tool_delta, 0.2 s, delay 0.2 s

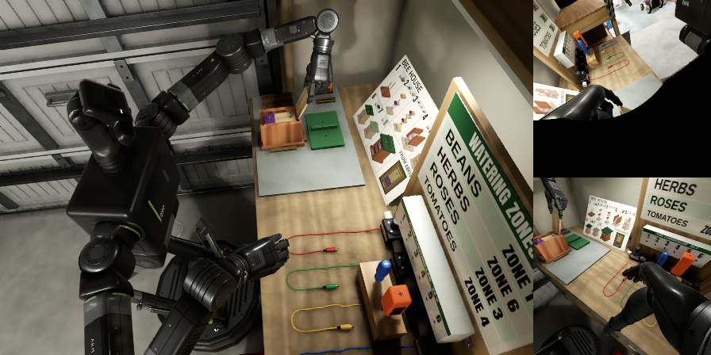R -95 758 335, -16 87 47, 95 0 32, 96, tips 15 -12 123, 21 106 124, 4 106 125, -13 107 122, -28 104 102. L 64 784 894, -29 96 5, -6 -7 100, 41, tips 15 -8 124, 15 -85 125, 6 -45 63, -10 -43 56, -22 -42 51. Base. Camera 1015, -8 81 58, 100 9 0

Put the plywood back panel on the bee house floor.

R500500500t500500500 L498503504502502500485t501481499i501518499m500500500r500500500l501501500 B500500500
